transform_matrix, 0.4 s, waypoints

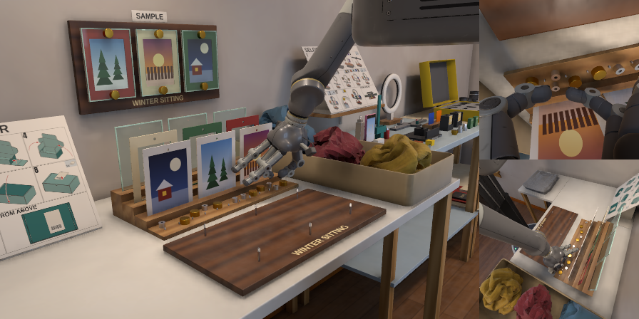R 514 -362 51, 37 -3 -93, 44 89 15, 19, tips 0 -23 158, 30 121 160, 0 20 160, -30 124 157. Camera 16 666 401, 50 -83 -25, -86 -51 -3
matrix: -0.820 0.441 0.366 0.514 0.464 0.885 -0.028 -0.362 -0.336 0.147 -0.930 0.051; gripper: 0.019; thumb: 0.000 -0.023 0.158; index: 0.030 0.121 0.160; middle: 0.000 0.020 0.160; ring: -0.030 0.124 0.157

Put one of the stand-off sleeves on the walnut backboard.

matrix: -0.819 0.440 0.367 0.514 0.463 0.886 -0.031 -0.362 -0.339 0.145 -0.930 0.021; gripper: 0.020; index: 0.030 0.126 0.156; ring: -0.030 0.125 0.157
